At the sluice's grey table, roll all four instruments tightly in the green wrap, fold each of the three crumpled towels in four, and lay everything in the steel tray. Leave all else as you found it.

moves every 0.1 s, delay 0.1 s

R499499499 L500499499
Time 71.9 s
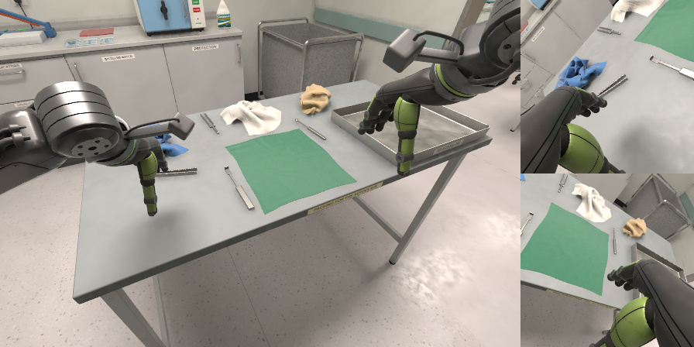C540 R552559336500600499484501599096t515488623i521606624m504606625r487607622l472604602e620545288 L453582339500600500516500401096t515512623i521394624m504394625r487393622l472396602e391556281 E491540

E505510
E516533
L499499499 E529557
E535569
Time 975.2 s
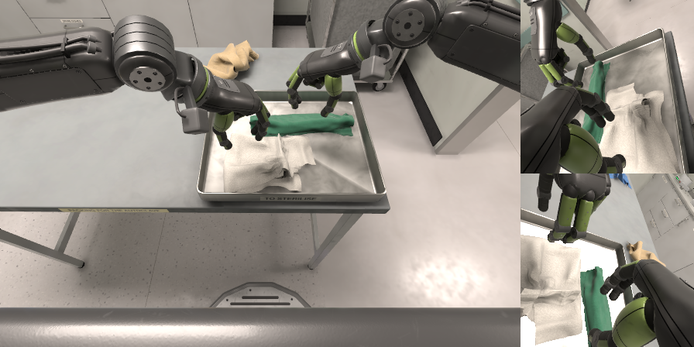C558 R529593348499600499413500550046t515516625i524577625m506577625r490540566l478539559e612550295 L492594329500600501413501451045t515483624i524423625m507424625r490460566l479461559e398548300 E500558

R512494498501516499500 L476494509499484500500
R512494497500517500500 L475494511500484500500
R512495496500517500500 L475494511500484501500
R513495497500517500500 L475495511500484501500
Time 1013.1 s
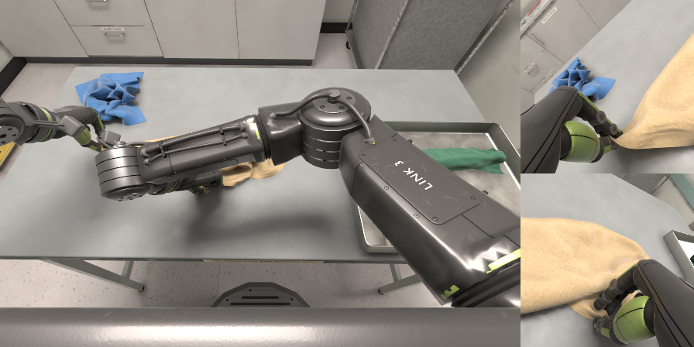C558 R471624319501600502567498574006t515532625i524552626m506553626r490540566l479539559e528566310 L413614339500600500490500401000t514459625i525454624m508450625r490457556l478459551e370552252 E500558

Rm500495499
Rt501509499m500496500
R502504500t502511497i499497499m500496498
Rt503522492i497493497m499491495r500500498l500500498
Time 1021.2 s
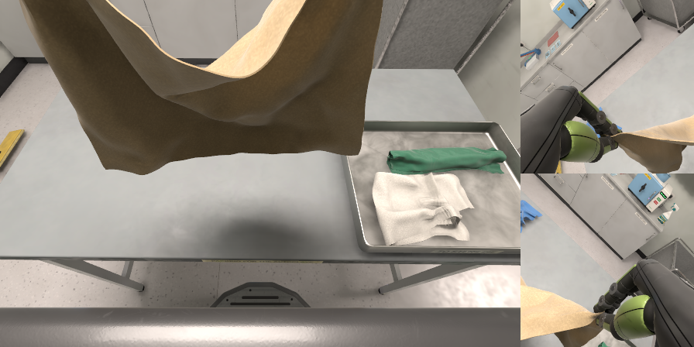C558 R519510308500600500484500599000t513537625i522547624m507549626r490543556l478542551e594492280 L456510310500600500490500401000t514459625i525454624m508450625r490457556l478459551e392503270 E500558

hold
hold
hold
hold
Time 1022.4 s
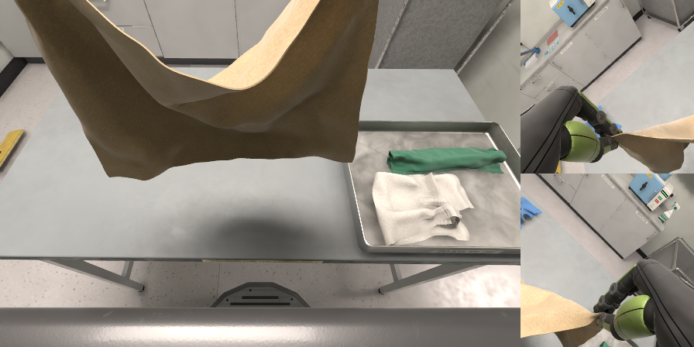C558 R520516308500600500484500599000t513537625i522547624m507549626r490543556l478542551e595494280 L453515310500600500490500401000t514459625i525454624m508450625r490457556l478459551e389507269 E500558

R505522499 L489522499
R505522500500501501500 L489522499
R504522500 L489522499
R504522499500501500500 L489521499
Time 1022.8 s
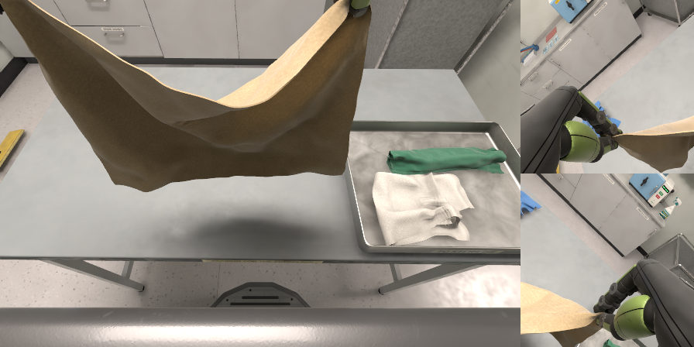C558 R521526308500600500485500599000t513537625i522547624m507549626r490543556l478542551e599498282 L448525310500600500490500401000t514459625i525454624m508450625r490457556l478459551e383514267 E500558

R505522499 L489522500
R505522499 L489522500
R504522500e507506500 L489522499
R504521500500501500500 L489521499
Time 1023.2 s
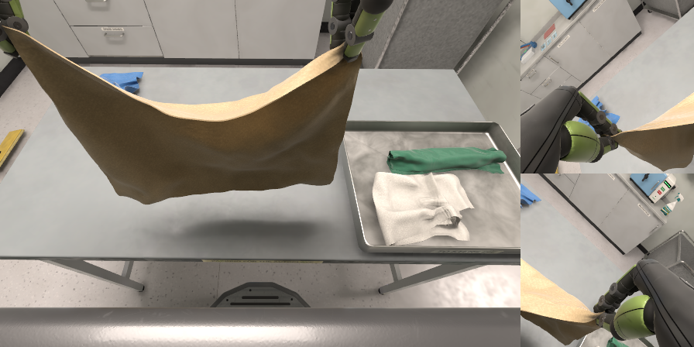C558 R523536308500600500486500599000t513537625i522547624m507549626r490543556l478542551e602502283 L443536310500600500490500401000t514459625i525454624m508450625r490457556l478459551e378522263 E500558

R504519499 L491518499
R504516499 L492515499
R503511499 L495511500
R502507500 L497507500
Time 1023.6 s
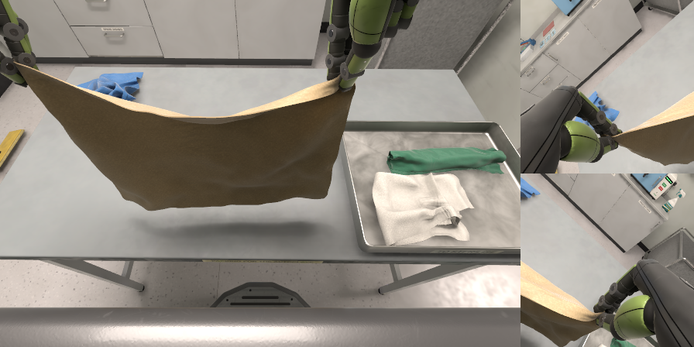C558 R524544308500600500487500599000t513537625i522547624m507549626r490543556l478542551e605505284 L439544310500600500490500401000t514459625i525454624m508450625r490457556l478459551e374530259 E500558

R502503500
hold
hold
hold
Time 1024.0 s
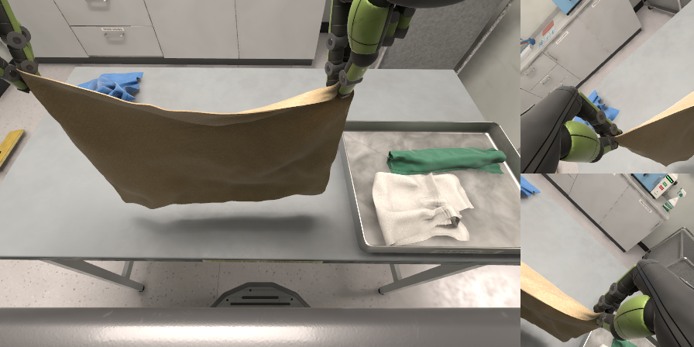C558 R525545308500600500487500599000t513537625i522547624m507549626r490543556l478542551e605506284 L438545310500600500490500401000t514459625i525454624m508450625r490457556l478459551e373531258 E500558

L501499499
hold
hold
hold
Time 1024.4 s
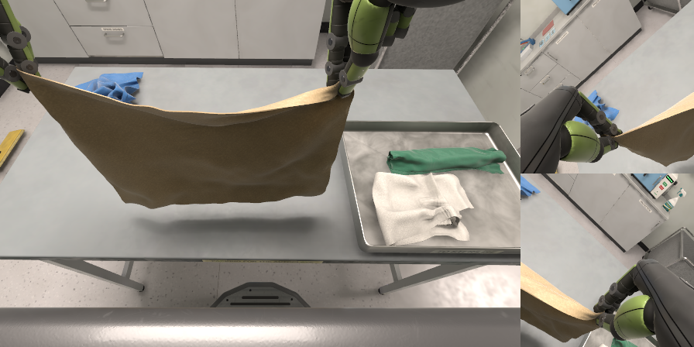C558 R525545308500600500487500599000t513537625i522547624m507549626r490543556l478542551e605506284 L438545310500600500490500401000t514459625i525454624m508450625r490457556l478459551e373531258 E500558

hold
hold
hold
hold
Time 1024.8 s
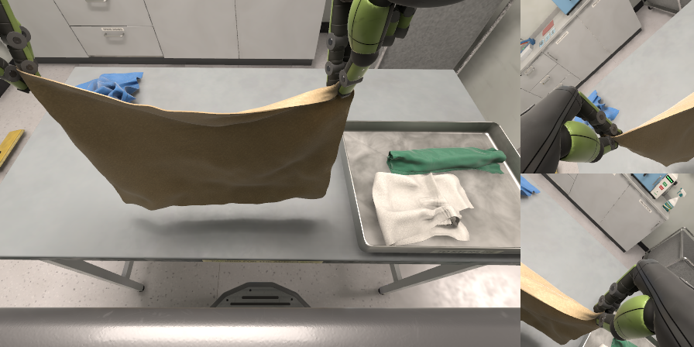C558 R525545308500600500487500599000t513537625i522547624m507549626r490543556l478542551e605506284 L438545310500600500490500401000t514459625i525454624m508450625r490457556l478459551e373531258 E500558

hold
hold
hold
hold
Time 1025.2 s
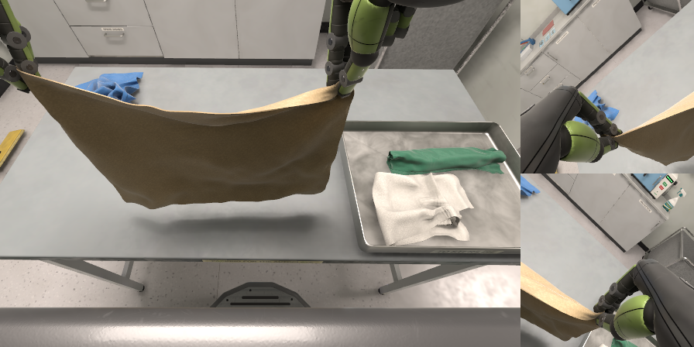C558 R525545308500600500487500599000t513537625i522547624m507549626r490543556l478542551e605506284 L438545310500600500490500401000t514459625i525454624m508450625r490457556l478459551e373531258 E500558

hold
hold
hold
hold
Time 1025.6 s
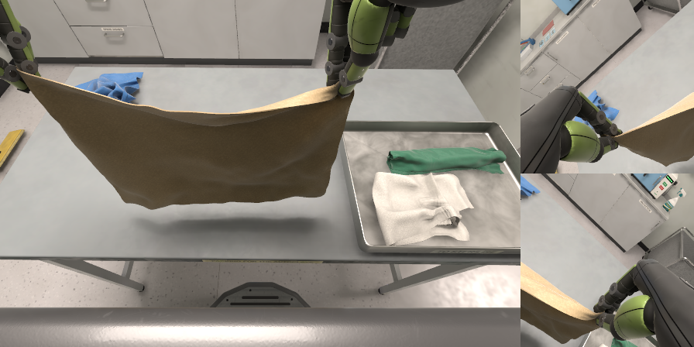C558 R525545308500600500487500599000t513537625i522547624m507549626r490543556l478542551e605506284 L438545310500600500490500401000t514459625i525454624m508450625r490457556l478459551e373531258 E500558

hold
R501502500 L501502500
R502506501 L500506501
R503512503 L499511503
R503517506 L499516506
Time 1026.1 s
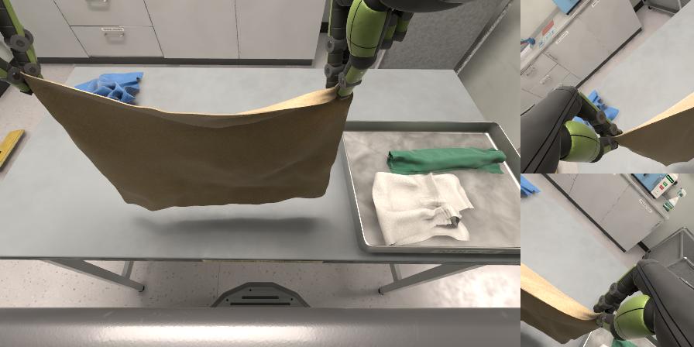C558 R525547308500600500487500599000t513537625i522547624m507549626r490543556l478542551e605506285 L438546310500600500490500401000t514459625i525454624m508450625r490457556l478459551e373532258 E500558

R502520510 L499520509
R502522513500501500500 L500522512
R502521517 L500521516
R502518520 L500518519
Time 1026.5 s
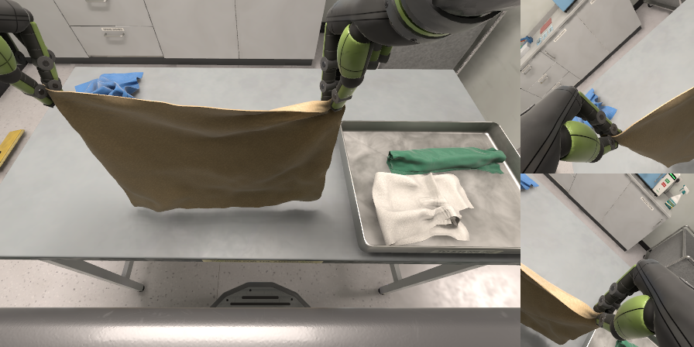C558 R526555312500600500487500599000t513537625i522547624m507549626r490543556l478542551e606511288 L437555314500600499490499401000t514459625i525454624m508450625r490457556l478459551e372536257 E500558

R502516522 L501515522e501500506
R501514523 L502513524e503497509
R501513524 L502513524
R501514524e499508506 L501514523
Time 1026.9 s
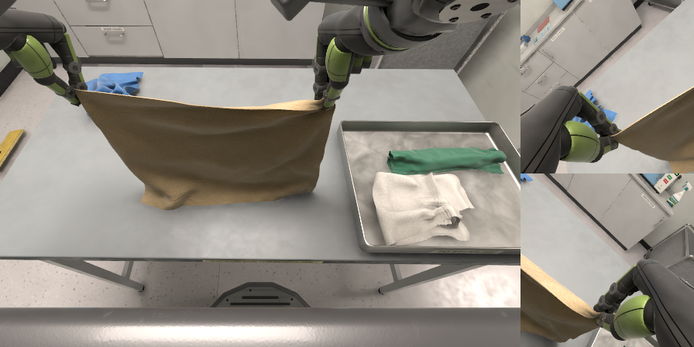C558 R526563322500600500487500599000t513537625i522547624m507549626r490543556l478542551e607516291 L437562324500600499490499401000t514459625i525454624m508450625r490457556l478459551e373536260 E500558

R501515523 L501515523
R501515522 L501515522
R502517522501500500500 L501516521
R502517521 L501516521
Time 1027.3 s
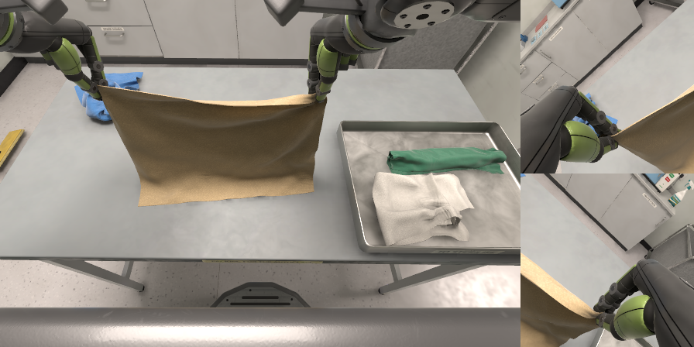C558 R526570332500600499487501599000t513537625i522547624m507549626r490543556l478542551e606521294 L437570334500600499490499401000t514459625i525454624m508450625r490457556l478459551e375536265 E500558

R502517521 L501517521
R501517521 L501517521
R501517521 L501517521
R501518521 L501518520
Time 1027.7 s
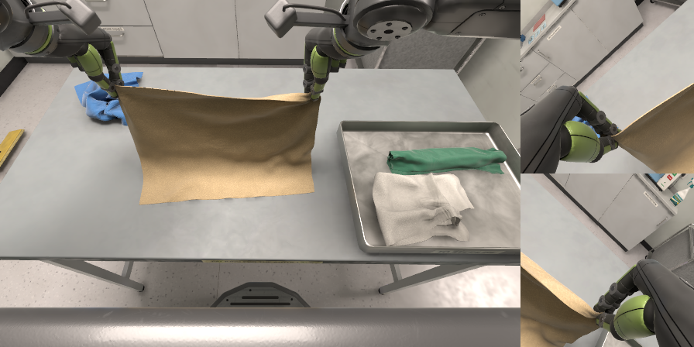C558 R526578342500600500487500599000t513537625i522547624m507549626r490543556l478542551e605526297 L437578344499600499490499401000t514459625i525454624m508450625r490457556l478459551e377538271 E500558

R501518520e495508507 L501518520e507501512
R501517519 L501517519
R502516517 L501515516
R502514514 L501514513
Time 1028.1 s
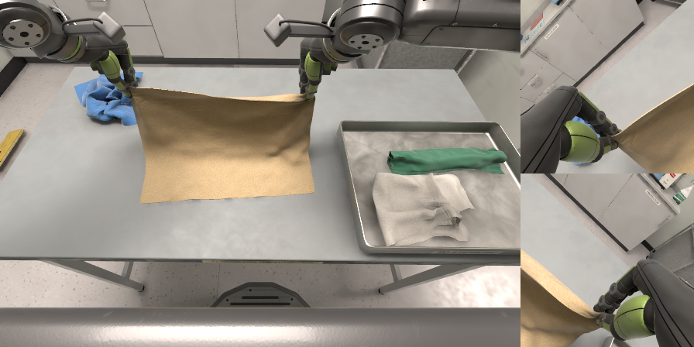C558 R526586351500600500487500599000t513537625i522547624m507549626r490543556l478542551e602530300 L437586353500600499490499401000t514459625i525454624m508450625r490457556l478459551e379539276 E500558

R501509509 L501510509
R501505505 L501505505
R500502501 L501501502
hold
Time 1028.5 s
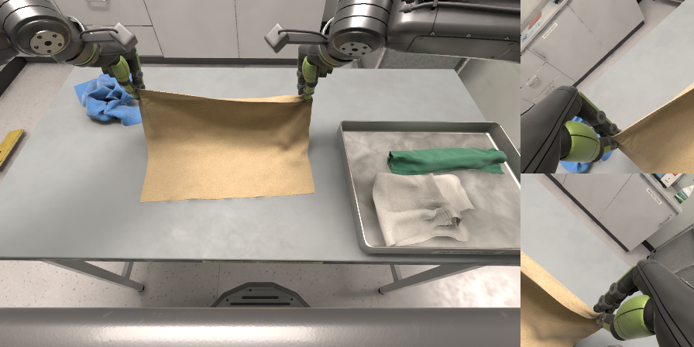C558 R526591356500600500487500599000t513537625i522547624m507549626r490543556l478542551e601533302 L437591358499600499490499401000t514459625i525454624m508450625r490457556l478459551e381540279 E500558

R501499499
hold
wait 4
R501501498 L500501496
R501503497 L500503493
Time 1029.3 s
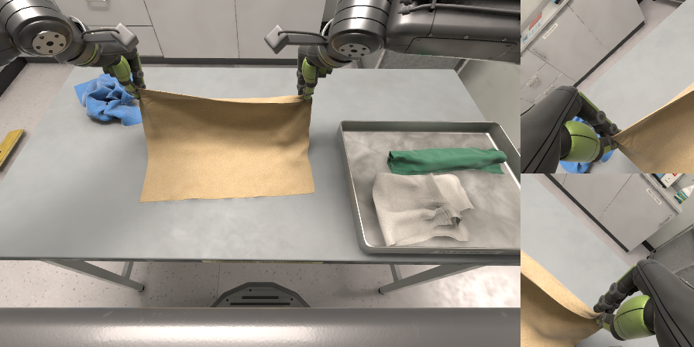C558 R526591356500600500487500599000t513537625i522547624m507549626r490543556l478542551e601534302 L437591358499600500490500401000t514459625i525454624m508450625r490457556l478459551e381540279 E500558

R500506494 L501505488
R500509492 L501507483
R501511488 L500509479
R501511485 L500510476
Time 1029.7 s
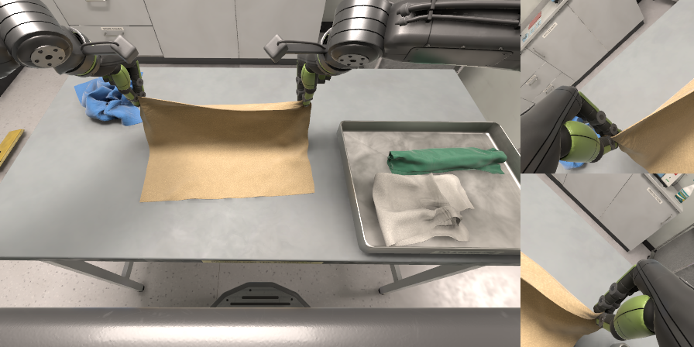C558 R526594354500600500487500599000t513537625i522547624m507549626r490543556l478542551e602535302 L437594354499600500490500401000t514459625i525454624m508450625r490457556l478459551e379542277 E500558

R501511482 L500509474
R501511481 L500508474
R501511480e501503499 L501508474
R501511479e501502499 L501509474
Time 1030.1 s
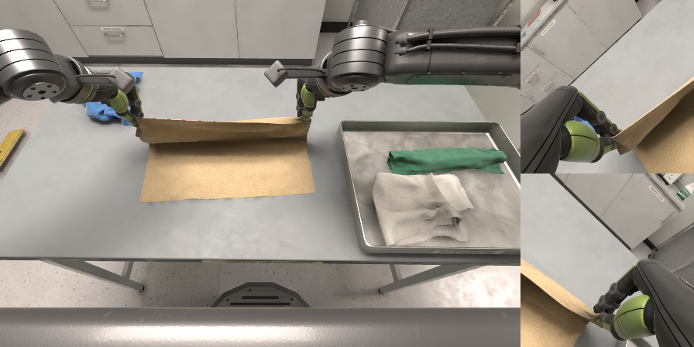C558 R526599348500600500487500599000t513537625i522547624m507549626r490543556l478542551e604538301 L437598343499600500490500401000t514459625i525454624m508450625r490457556l478459551e376544270 E500558

R501510479 L501511475
R501511479 L501512476
R501513480 L501514476
R501514481 L501514477
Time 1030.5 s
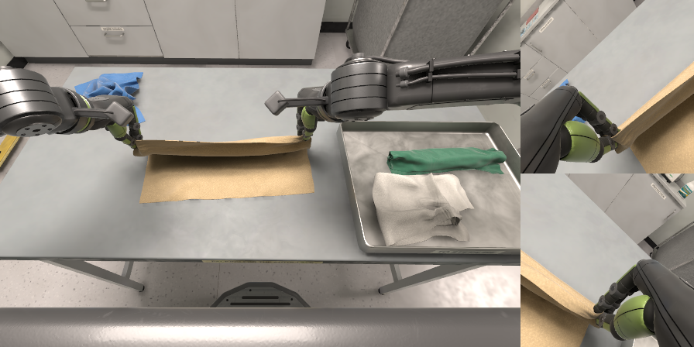C558 R526605339500600500487500599000t513537625i522547624m507549626r490543556l478542551e605540301 L437603333499600500490500401000t514459625i525454624m508450625r490457556l478459551e373547264 E500558

R501516481 L501516478
R501517481 L501517479
R501517482e497508502 L501518481
R501517484500500499500e497508503 L500519482
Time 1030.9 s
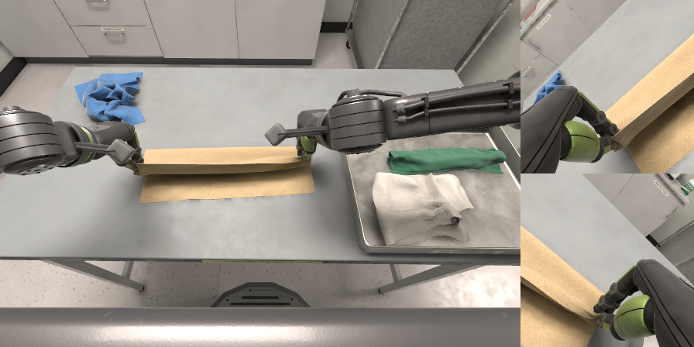C558 R526612331500600500487500599000t513537625i522547624m507549626r490543556l478542551e605544301 L437611323500600500490500401000t514459625i525454624m508450625r490457556l478459551e371550258 E500558

R501517486 L500518484
R501515488 L501515487
R501510491 L501510491
R501506494 L500506494
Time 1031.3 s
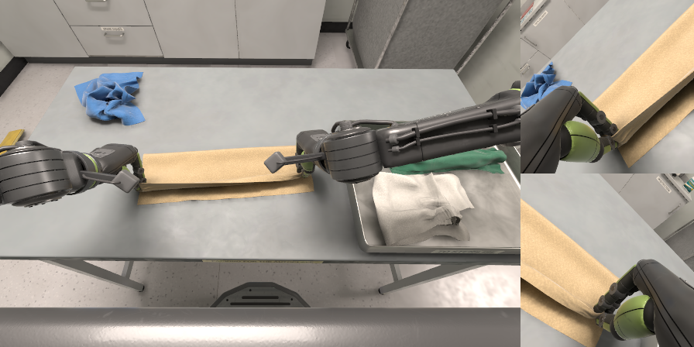C558 R527619325500600500487500599000t513537625i522547624m507549626r490543556l478542551e604549302 L437619317500600500490500401000t514459625i525454624m508450625r490457556l478459551e371552255 E500558

hold
hold
L501499499
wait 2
R501500499501500500500 L500499498501500500500
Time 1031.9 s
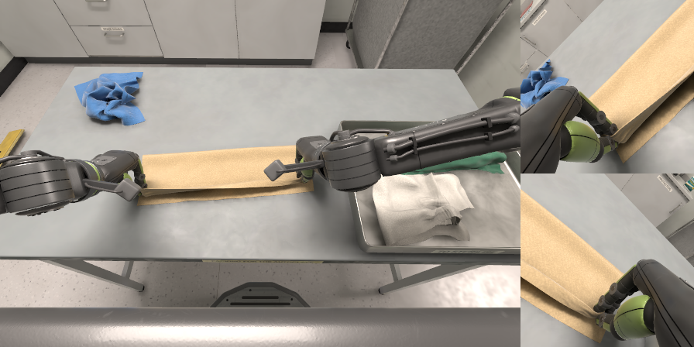C558 R527621323500600500487500599000t513537625i522547624m507549626r490543556l478542551e604550302 L437620316499600500490500401000t514459625i525454624m508450625r490457556l478459551e370552254 E500558

R501500498502500500500 L500499497503500499500
R501500496503500500500
R501500496505500500500 L500500498502500500500
hold
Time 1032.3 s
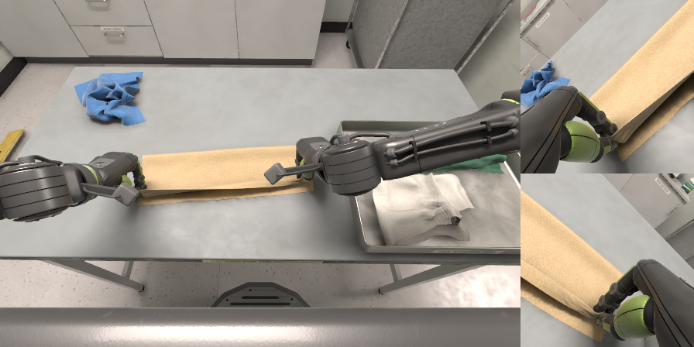C558 R527621323500600503487497599000t513537625i522547624m507549626r490543556l478542551e604551302 L437620315500600502490502401000t514459625i525454624m508450625r490457556l478459551e370552253 E500558

R501500498 L501499499
hold
hold
L500499499498500500500
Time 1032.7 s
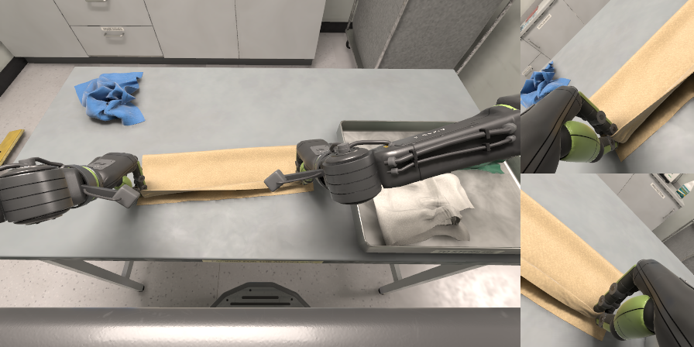C558 R527621323500600506487494599000t513537625i522547624m507549626r490543556l478542551e604552303 L437621315500600503490503401000t514459625i525454624m508450625r490457556l478459551e370553252 E500558

R501499499499500500500 L500499499496500500500
R501499500497500500500 L501499500493500500500
R501499500495500501500 L501499501490500501500e502494514
R500499499495500501500 L501498501488500501500
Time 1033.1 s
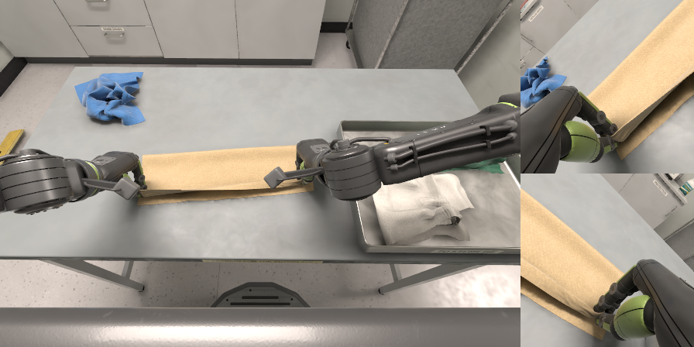C558 R527621323500600503487497599000t513537625i522547624m507549626r490543556l478542551e604552303 L437621315500600495490495401000t514459625i525454624m508450625r490457556l478459551e370552254 E500558

R500499499495500500500 L501499500489500500500
R501499499496500500500 L501499500492500500500
R501499499498500500500 L500498499494500500500
R501499499
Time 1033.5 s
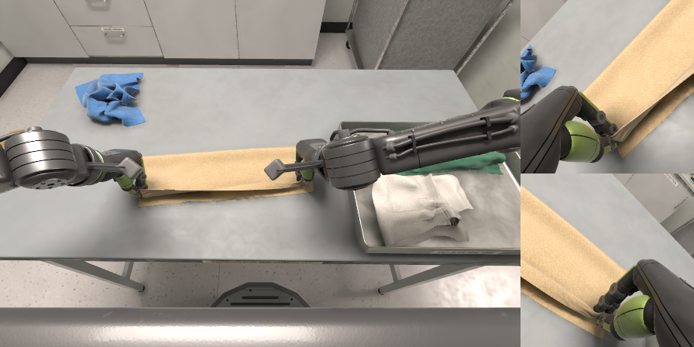C558 R527622322500600496487504599000t513537625i522547624m507549626r490543556l478542551e604551302 L437621315500598481490481402000t514459625i525454624m508450625r490457556l478459551e372551259 E500558

hold
hold
L501500499502500500500
R501500498501500500500 L500500498504500500500
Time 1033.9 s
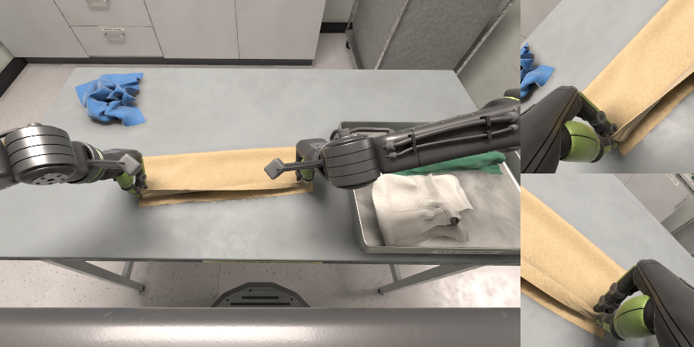C558 R527622322500600496487504599000t513537625i522547624m507549626r490543556l478542551e604551302 L437621315500598480490480403000t514459625i525454624m508450625r490457556l478459551e372551260 E500558

R501500497503500500500 L500501495506500500500
R500501496504500500500 L500502493509500500500
R500501496504500500500 L499502493510500500500
R501501496504500500500 L499502494510500500500
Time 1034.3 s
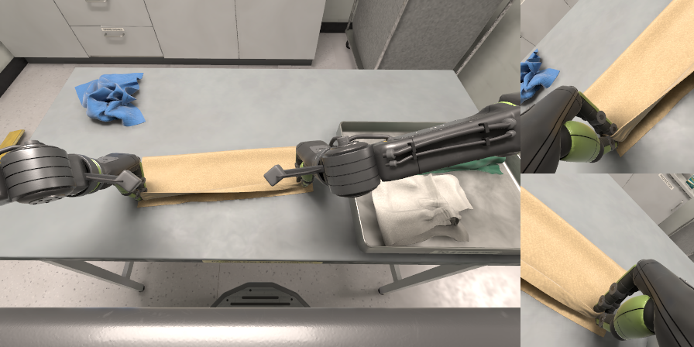C558 R526622321500600500487500599000t513537625i522547624m507549626r490543556l478542551e604552302 L437622313500600490490490401000t514459625i525454624m508450625r490457556l478459551e371552256 E500558

L500501497507500500500
R501501498501499500500 L500501498504500500500
R501500499501500500500 L500500499502500500500
hold
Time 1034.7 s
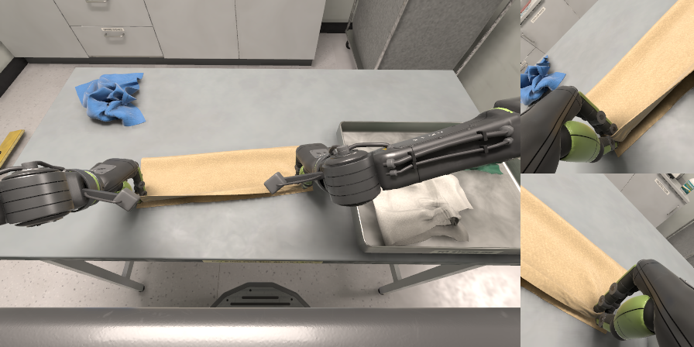C558 R526623321500600503487497599000t513537625i522547624m507549626r490543556l478542551e604553302 L437623313500600499490499400000t514459625i525454624m508450625r490457556l478459551e370553252 E500558

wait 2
R502500499t505528488i497490495m498489493r500500501l500500501 Lt504473487i495508496m497511493r500500501
Rt503511495i501504500m499502497r500500503 Lt503491495i498497500m499498498r500501502l500501501
R502499500500499500500t502492499i502518502m500518500r500498508l501498505 Lt501512499i499481502m500484500r500501505l501502505
R502498500t502484500i502521501m500522500r500498505l501497507 L500498499t501520500i498476501m500480501r500502506l501502508
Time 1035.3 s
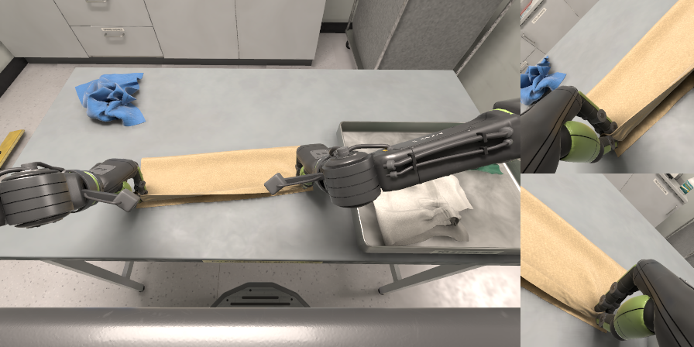C558 R527623321500600503487497599000t513538625i522548625m507550625r490543557l478542551e604553302 L437623313500600500490500400000t514458624i525452625m508449625r490457557l478459551e370553252 E500558

R502497499500499500500t501480501i500520500m500521501r500499503 L500497500501501500500t500523501i498478499m499479501r500501504
R501496499t500488500i500512499m500509500r500500502l500499504 L500496500501502500500t500513500i499488499m499490500
R501494500500498500500t500496500i500505500e500492500 L500494500500502500500t500504500i500497500m499497500r500500502
R501493499500497500500i500501500m500499500r500500502 L499493500500502500500m500501500l500500501
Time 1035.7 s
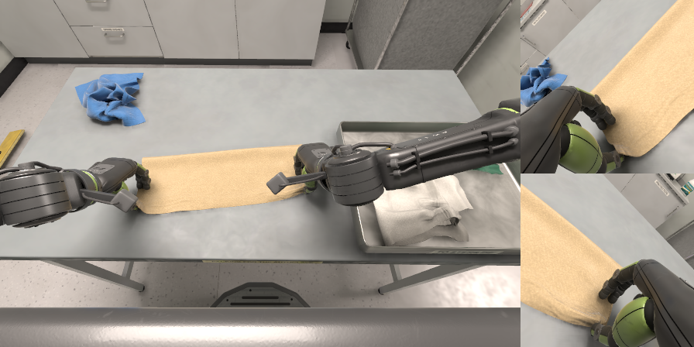C558 R527622321500600503486497599036t515521624i523571625m507573625r490541563l479539558e605553302 L436622313500600500489500401037t515479624i523427625m507427625r490459562l479461559e370553251 E500558

R501491499500497500500t500501500i500499500r500500502 L499491499500503500500r500500502
R502489500501496500500 L499488500500504500500t500499500r500500502
R503488500500495500500 L498487500500505500500
R503485500500495500500 L497486500500505500500r500501501
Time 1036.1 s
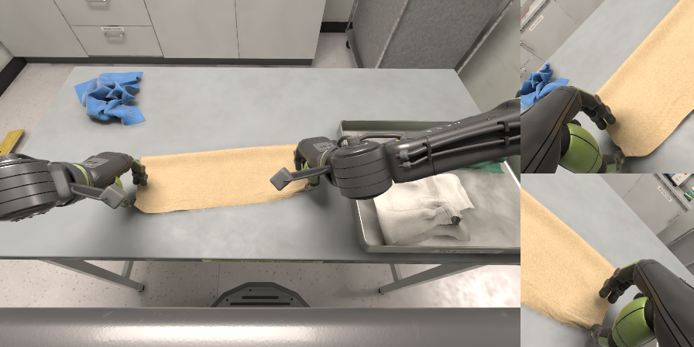C558 R527618321500600503482497598036t515521624i523572625m507572625r490541565l478539559e606548301 L436619313500600500485500401036t515479624i524428626m507428625r490459564l479461560e369552248 E500558

R503481500500493500500 L496482501500507500500r500501501
R504477500500491500500 L495478502500509500500
R504474500500490500500 L494473502500510500500
R504474500500490500500e512480485 L495473502500510500500
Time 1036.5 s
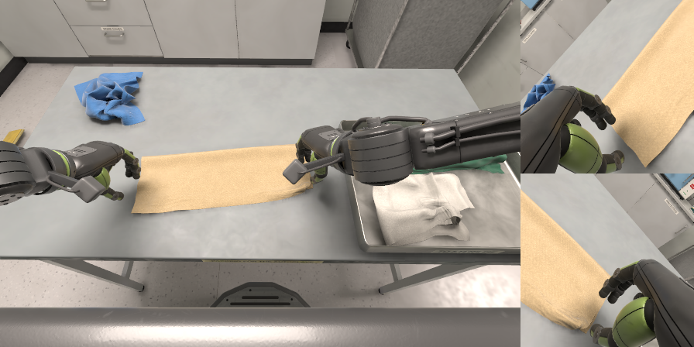C558 R529610321500600503471497596035t515522624i524572625m507572625r490541565l479539559e611543296 L434611314500600500474500403035t515478624i524428626m507428625r490460566l479461560e369551242 E500558

R503483500500493500500 L497483501500507500500
R502493500 L499494500
hold
hold
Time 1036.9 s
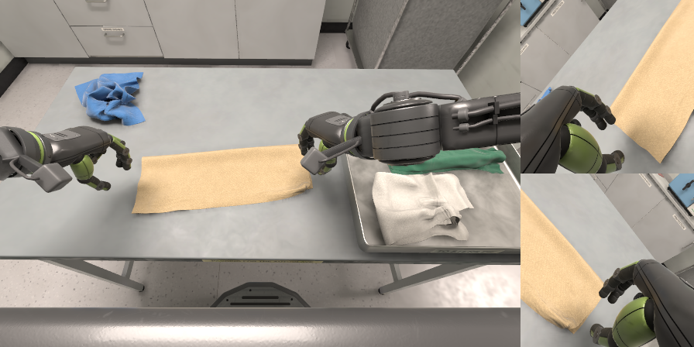C558 R530603322500600503461497592035t515522624i524572625m507572625r490541565l479539559e615537292 L432604315500600500464500407035t515478624i524428626m507428625r490460566l479461560e369550239 E500558

L501499499
hold
R503499499t500495500i500505500m500505500
R508498499500501500500
R516497498
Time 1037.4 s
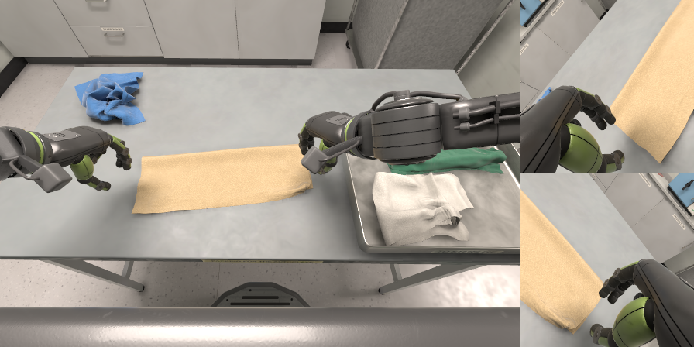C558 R530603322500600503461497592037t515521624i524573625m507573625r490541565l479539559e615537291 L432604315500600500465500406035t515478624i524428626m507428625r490460566l479461560e369550239 E500558

R525495497499502500500m500501500
R534493496499503500500
R541491496499503500500
R544491495499503500500
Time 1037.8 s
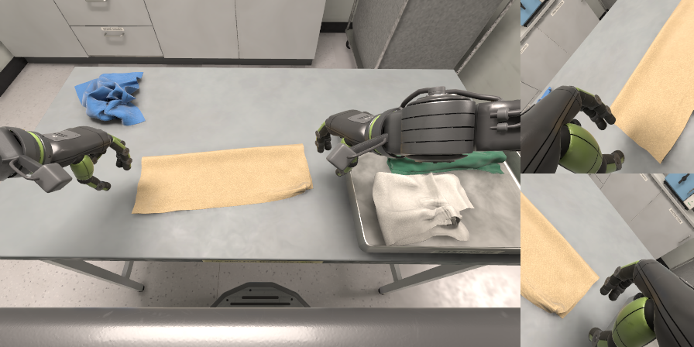C558 R540601321500600502464498593045t515517624i524577625m507577625r490541565l479539559e624538281 L432604314500600500465500406035t515478624i524428626m507428625r490460566l479461560e369550239 E500558

R545491495499503500500
R545493495499503500500
R545496496499503500500
R545500496500503500500
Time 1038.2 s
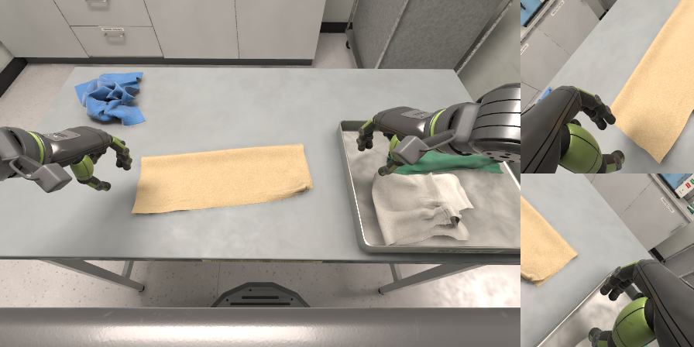C558 R559598319500600501469499595045t515517624i524577625m507577625r490541565l479539559e634544258 L432604315500600500465500406035t515478624i524428626m507428625r490460566l479461560e368550239 E500558

R545503496500503500500
R545506495500503499500
R545508495501503499500e498518458
R544509495501503500500e496518461
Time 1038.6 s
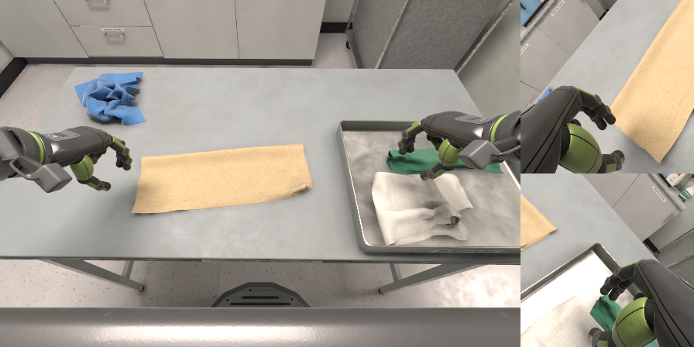C558 R576599318499600501472499596045t515517624i524577625m507577625r490541565l479539559e637552237 L432604315500600500465500406035t515478624i524428626m507428625r490460566l479461560e368550239 E500558

R544509496501503500500e494515468
R543510496500503500500e494512473
R540511497500503500500e494511479
R534513497501502499500
